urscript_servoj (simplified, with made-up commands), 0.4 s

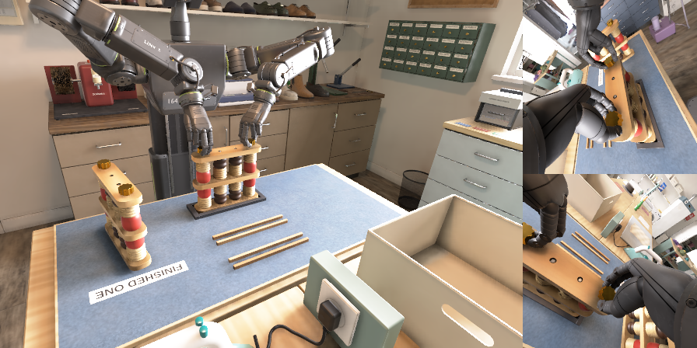R joints 128 28 -126 131 71 -64 109, 428 -72 209, -8 1 -100, 100 -5 -8, 20, tips 13 22 104, 20 53 105, 5 55 105, -8 34 49, -18 34 44. L joints 117 45 -118 123 97 -42 9, 426 75 209, -3 8 -100, -41 91 9, 20, tips 13 -22 104, 20 -55 105, 5 -54 105, -8 -34 48, -18 -34 43. Torso joints 798. Base. Camera 1161 -347 526, -75 48 -45, 51 86 5
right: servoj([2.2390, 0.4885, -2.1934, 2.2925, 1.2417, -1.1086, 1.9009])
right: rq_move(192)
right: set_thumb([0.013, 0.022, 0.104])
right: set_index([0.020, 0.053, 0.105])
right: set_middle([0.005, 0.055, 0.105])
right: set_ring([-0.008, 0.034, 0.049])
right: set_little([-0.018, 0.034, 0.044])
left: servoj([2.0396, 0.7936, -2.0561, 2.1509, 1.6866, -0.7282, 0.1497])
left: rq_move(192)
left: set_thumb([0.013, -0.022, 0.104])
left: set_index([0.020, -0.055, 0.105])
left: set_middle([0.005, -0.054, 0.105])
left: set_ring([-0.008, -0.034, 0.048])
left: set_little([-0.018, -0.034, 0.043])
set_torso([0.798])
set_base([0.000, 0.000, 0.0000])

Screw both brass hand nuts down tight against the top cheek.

right: servoj([2.3106, 0.1380, -2.2548, 2.0272, 1.8100, -1.3484, 2.6347])
right: rq_move(240)
right: set_thumb([0.013, 0.034, 0.100])
right: set_index([0.019, 0.048, 0.103])
right: set_middle([0.005, 0.047, 0.102])
right: set_ring([-0.008, 0.034, 0.048])
right: set_little([-0.018, 0.035, 0.043])
left: servoj([1.7634, 0.6721, -1.7683, 1.7921, 2.2339, -1.2306, -1.2228])
left: rq_move(240)
left: set_thumb([0.014, -0.037, 0.101])
left: set_index([0.019, -0.049, 0.103])
left: set_middle([0.005, -0.047, 0.103])
left: set_ring([-0.009, -0.035, 0.047])
left: set_little([-0.018, -0.035, 0.043])
set_base([0.000, 0.000, 0.0002])
